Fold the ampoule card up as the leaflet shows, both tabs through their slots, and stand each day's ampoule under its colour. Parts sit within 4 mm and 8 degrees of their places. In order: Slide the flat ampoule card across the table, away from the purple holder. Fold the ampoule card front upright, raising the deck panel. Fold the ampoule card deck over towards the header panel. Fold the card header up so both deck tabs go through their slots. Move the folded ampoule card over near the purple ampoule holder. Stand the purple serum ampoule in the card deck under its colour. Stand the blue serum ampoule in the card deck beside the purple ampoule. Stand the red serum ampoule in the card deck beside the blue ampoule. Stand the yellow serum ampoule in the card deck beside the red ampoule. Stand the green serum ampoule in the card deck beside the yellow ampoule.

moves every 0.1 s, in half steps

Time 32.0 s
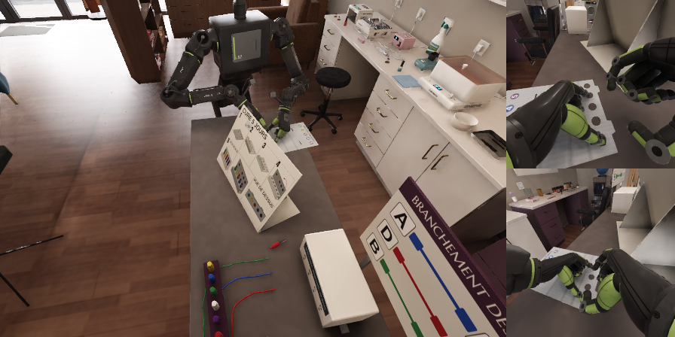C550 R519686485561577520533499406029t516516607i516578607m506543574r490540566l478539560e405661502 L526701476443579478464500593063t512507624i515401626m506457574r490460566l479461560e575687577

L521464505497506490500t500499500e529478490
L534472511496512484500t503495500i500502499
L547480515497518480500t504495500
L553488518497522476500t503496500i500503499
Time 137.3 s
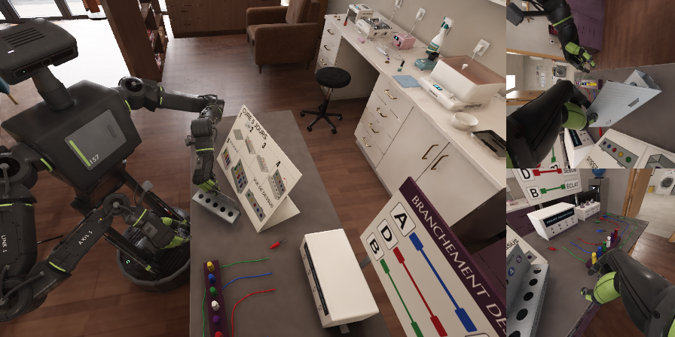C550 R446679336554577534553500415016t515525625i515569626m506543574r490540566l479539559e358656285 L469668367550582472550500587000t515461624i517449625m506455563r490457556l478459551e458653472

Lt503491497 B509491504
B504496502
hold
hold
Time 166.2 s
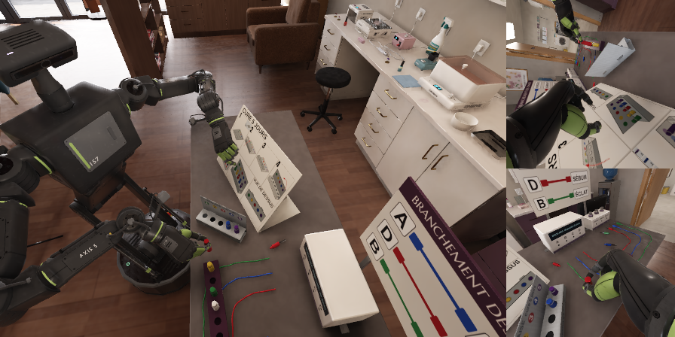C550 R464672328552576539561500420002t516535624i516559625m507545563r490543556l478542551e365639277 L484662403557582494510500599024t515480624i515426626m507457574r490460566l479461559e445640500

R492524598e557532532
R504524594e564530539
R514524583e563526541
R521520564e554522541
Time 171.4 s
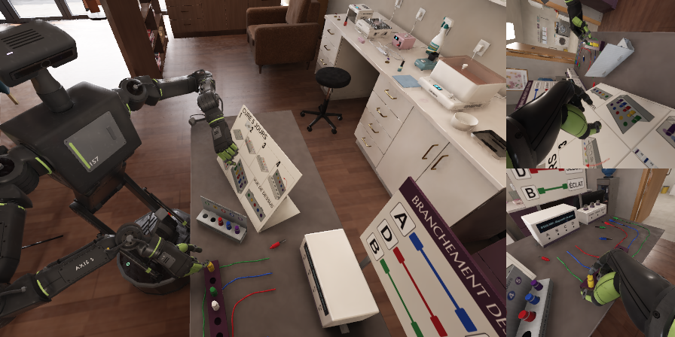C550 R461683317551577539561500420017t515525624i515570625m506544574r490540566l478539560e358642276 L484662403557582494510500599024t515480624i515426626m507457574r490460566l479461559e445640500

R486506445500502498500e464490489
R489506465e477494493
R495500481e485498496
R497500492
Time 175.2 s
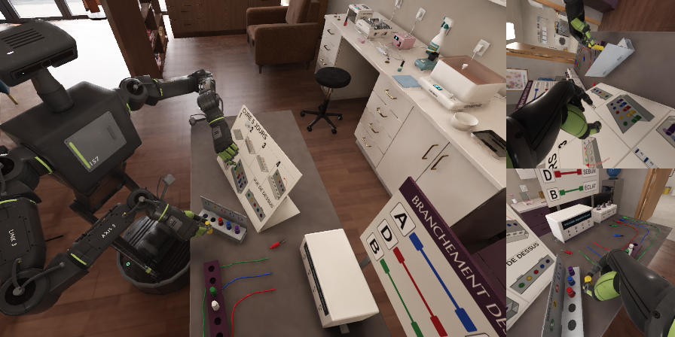C550 R461678346551577539561499421001t515535624i516559625m507545563r490542556l478541551e375645284 L484662403557582494510500599024t515480624i515426626m507457574r490460566l479461559e445640500

R492510568e543520532
R493508552500498502500
R495504535
R495502519
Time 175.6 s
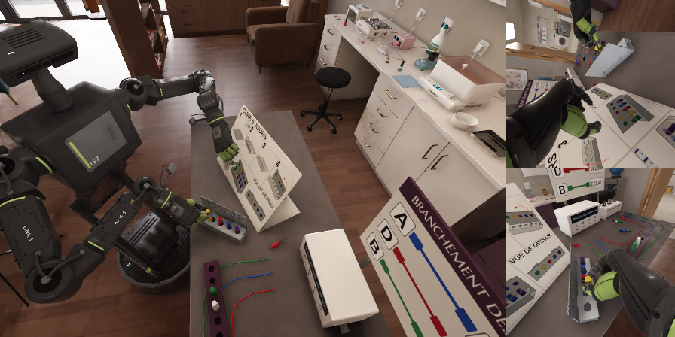C550 R460680356550577540562500422002t515535624i516559625m507545563r490542556l478542551e383648290 L484662403557582494510500599024t515480624i515426626m507457574r490460566l479461559e445640500

R495500507
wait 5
R498498498
hold
R498498498
hold
hold
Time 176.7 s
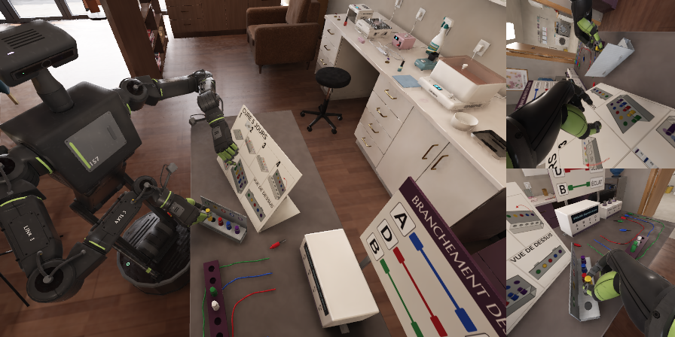C550 R460680357550577540562500422002t515535624i516559625m507545563r490542556l478542551e383649290 L484662403557582494510500599024t515480624i515426626m507457574r490460566l479461559e445640500

R508504501511500506500
R521510503522500515500
R518512497525500517500
R509514491522500515500
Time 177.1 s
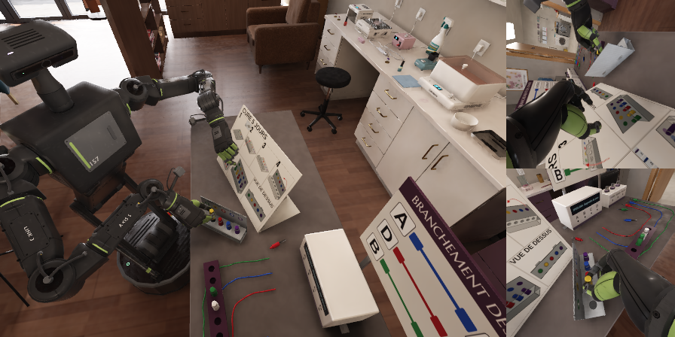C550 R463682357543576549561516423002t515535624i516559625m507545563r490542556l478542551e383649291 L484662403557582494510500599024t515480624i515426626m507457574r490460566l479461559e445640500

R503512490513500508500
R499506494e497496496
R499504494
R501502494498500498500
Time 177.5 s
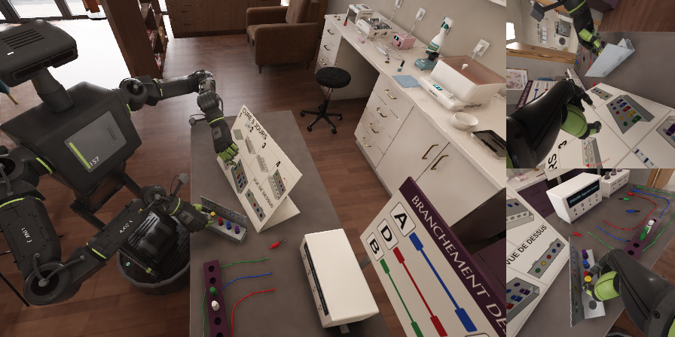C550 R464684356540575553561522424002t515535624i516559625m507545563r490542556l478542551e382649290 L484662403557582494510500599024t515480624i515426626m507457574r490460566l479461559e445640500

R498502500489500494500
R491506509482500488500
R486512514480500485500
R486518514482500485500
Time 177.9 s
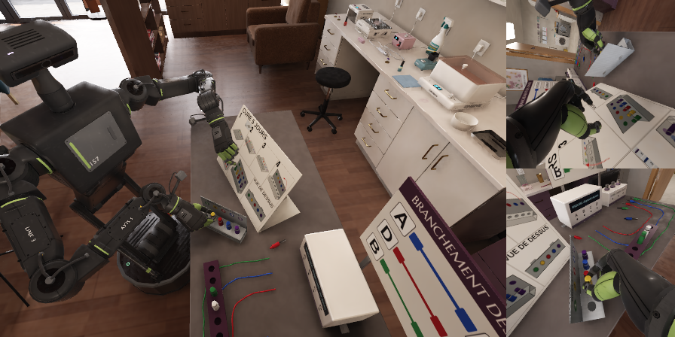C550 R463686357546576545562509422002t516536624i516559625m507545563r490542556l478542551e383651291 L484662403557582494510500599024t515480624i515426626m507457574r490460566l479461559e445640500

R489520510486500490500
R495520505491500493500
R496514503
R496508501t501509497i502491497r500501500
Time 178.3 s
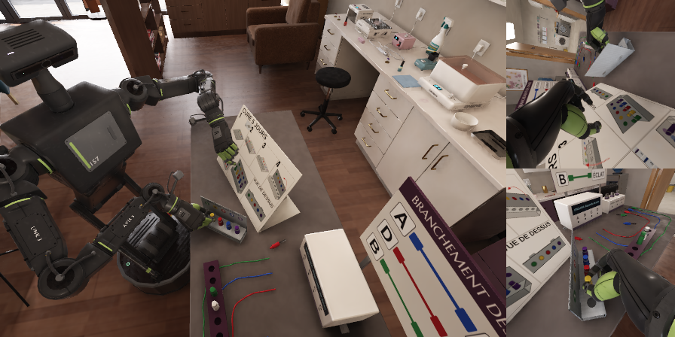C550 R462691359550577540562500422002t516536624i516559625m507545563r490542556l478542551e383655293 L484662403557582494510500599024t515480624i515426626m507457574r490460566l479461559e445640500

R498504498t500503499i500497499
Rt500499500i500501500r500499500
Rt500497500i499503500r500499500
Rt500495500i499505500
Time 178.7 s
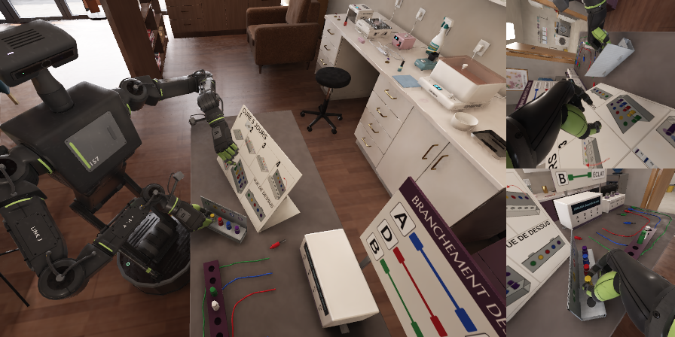C550 R462691359550577540562500422005t516533624i516562625m507545563r490542556l478542551e383656293 L484662403557582494510500599024t515480624i515426626m507457574r490460566l479461559e445640500

Rt500494500i500505500m500498503r500500503l500499503
Ri500503500m500499504r500499504
R496496499m500499508r500499507l501498506
R486482490l501499503e494486489
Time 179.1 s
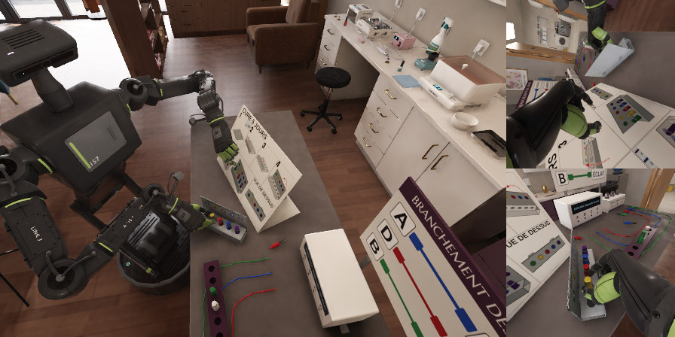C550 R462691358550577540562500422012t516528624i515566625m507543568r490541561l478540554e383655293 L484662403557582494510500599024t515480624i515426626m507457574r490460566l479461559e445640500

R479468479t500496500i500503500m500500503r500500504e487476478
R483468464498496500500m500500502l500500502e475472469
R492476449498492502500m500500502r500500502e464468463
R501478427496488503500e453458456
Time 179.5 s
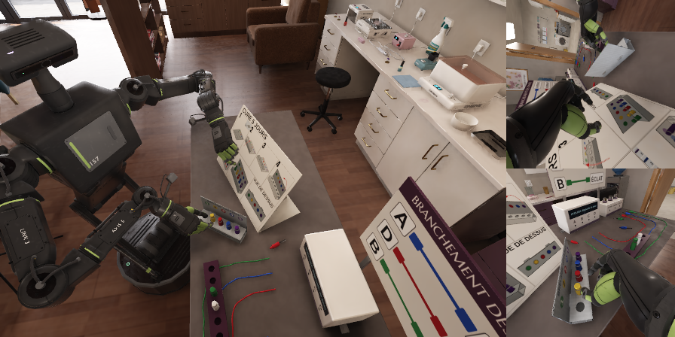C550 R460686351549577541565500424017t515524624i515569625m507543572r490540565l478540558e377649287 L484662403557582494510500599024t515480624i515426626m507457574r490460566l479461559e445640500

R505478410495486505500m500500502r500500501l500500502
R506480404495484505500
R508480400497482505500l501500501
R507484396495482505500e447456471
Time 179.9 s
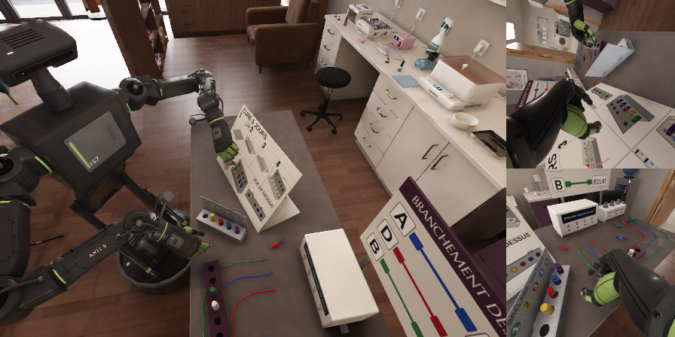C550 R462682331540581543573499432017t515524624i515569625m507543574r490540566l478540559e365640277 L484662403557582494510500599024t515480624i515426626m507457574r490460566l479461559e445640500

R507490396495484505500e458454478
R507496398495484505500
R508500400495482505500
R506504404494484503500
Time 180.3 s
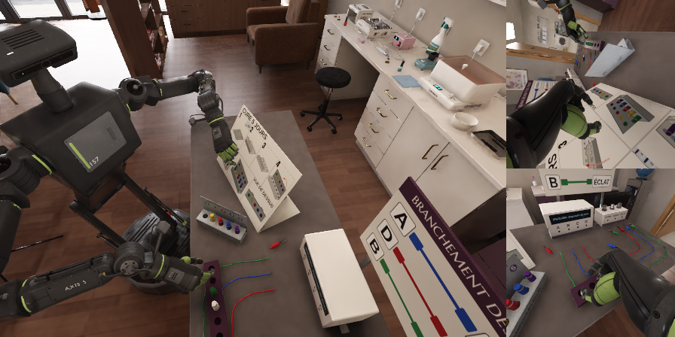C550 R465682308531584544582500442017t515524624i515569625m507543574r490540566l479540559e357631273 L484662403557582494510500599024t515480624i515426626m507457574r490460566l479461559e445640500

R506504414494486503500
R502504433494488503500
R501502451496490503500
R500502472498494502500
